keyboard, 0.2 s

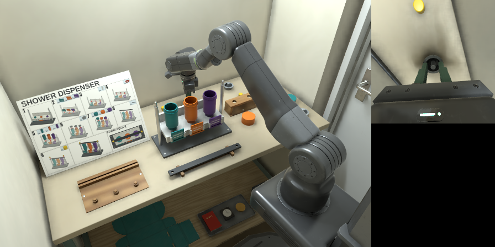R -14 874 1135, 0 100 0, -13 0 99, 26. Base. Camera 907, -2 67 74, 100 3 0

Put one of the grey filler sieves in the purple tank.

> x26
